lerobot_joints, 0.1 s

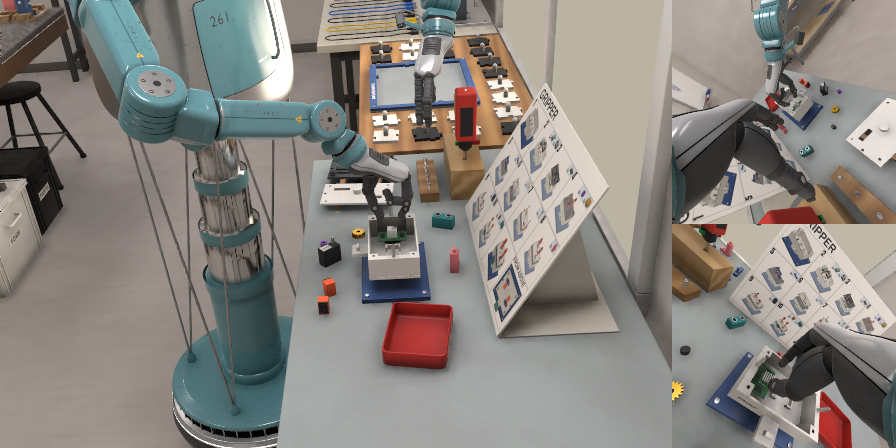R joints 61 30 -89 87 37 -42 43, 507 -78 908, 1 3 -100, 85 52 2, 12, tips 15 28 124, 15 66 125, 6 44 72. L joints 73 48 -86 99 91 -47 -26, 462 147 1018, 0 0 -100, -34 94 0, 96, tips 15 12 123, 21 -106 124, 4 -106 125. Torso joints 435. Base. Camera 1156 -1082 1599, -53 68 -51, 82 57 -9
{"right_j1.pos": 60.6, "right_j2.pos": 30.1, "right_j3.pos": -88.7, "right_j4.pos": 86.7, "right_j5.pos": 37.4, "right_j6.pos": -42.1, "right_j7.pos": 43.1, "right_grip.pos": 13, "right_thumb_x.pos": 14.8, "right_thumb_y.pos": 27.8, "right_thumb_z.pos": 123.7, "right_index_x.pos": 14.9, "right_index_y.pos": 66.4, "right_index_z.pos": 125.0, "right_middle_x.pos": 6.4, "right_middle_y.pos": 43.6, "right_middle_z.pos": 71.6, "left_j1.pos": 72.6, "left_j2.pos": 48.4, "left_j3.pos": -85.6, "left_j4.pos": 98.9, "left_j5.pos": 90.6, "left_j6.pos": -46.8, "left_j7.pos": -26.2, "left_grip.pos": 100, "left_thumb_x.pos": 15.2, "left_thumb_y.pos": 12.0, "left_thumb_z.pos": 123.1, "left_index_x.pos": 21.2, "left_index_y.pos": -105.7, "left_index_z.pos": 124.2, "left_middle_x.pos": 4.1, "left_middle_y.pos": -106.2, "left_middle_z.pos": 125.3, "t1.pos": 434.7, "forward.pos": 0.0, "left.pos": 0.0, "turn_left.pos": 0.0}

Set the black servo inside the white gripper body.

{"right_j1.pos": 61.1, "right_j2.pos": 32.4, "right_j3.pos": -86.5, "right_j4.pos": 93.5, "right_j5.pos": 35.4, "right_j6.pos": -49.2, "right_j7.pos": 48.6, "right_grip.pos": 21, "right_thumb_x.pos": 14.8, "right_thumb_y.pos": 21.8, "right_thumb_z.pos": 124.7, "right_index_x.pos": 14.9, "right_index_y.pos": 71.5, "right_index_z.pos": 126.0, "right_middle_x.pos": 6.4, "right_middle_y.pos": 43.6, "right_middle_z.pos": 73.1, "left_j1.pos": 72.6, "left_j2.pos": 48.4, "left_j3.pos": -85.7, "left_j4.pos": 98.9, "left_j5.pos": 90.6, "left_j6.pos": -46.8, "left_j7.pos": -26.1, "left_grip.pos": 100, "left_thumb_x.pos": 15.2, "left_thumb_y.pos": 12.0, "left_thumb_z.pos": 123.1, "left_index_x.pos": 21.2, "left_index_y.pos": -105.7, "left_index_z.pos": 124.2, "left_middle_x.pos": 4.1, "left_middle_y.pos": -106.2, "left_middle_z.pos": 125.3, "t1.pos": 434.7, "forward.pos": -0.1, "left.pos": 0.0, "turn_left.pos": 0.0}
